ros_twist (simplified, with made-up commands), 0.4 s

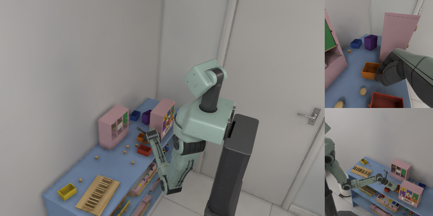R 485 -483 42, 49 -10 -86, -16 -99 3, 0, tips 20 49 148, 22 65 150, 8 52 83, -13 49 74. Base. Camera -113 918 1375, 27 -77 -57, -92 -38 8

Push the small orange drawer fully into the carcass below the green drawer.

twist: {linear: {x: 0.080, y: 0.020, z: 0.085}, angular: {x: 0.00, y: 0.00, z: -0.06}}
gripper: {position: 0.000}
thumb: {thumb_x: 0.000, thumb_y: 0.000, thumb_z: 0.000}
index: {index_x: 0.000, index_y: 0.000, index_z: 0.000}
middle: {middle_x: 0.000, middle_y: 0.001, middle_z: -0.012}
ring: {ring_x: 0.000, ring_y: 0.003, ring_z: -0.007}
cmd_vel: {linear: {x: 0.000, y: 0.000}, angular: {z: 0.000}}
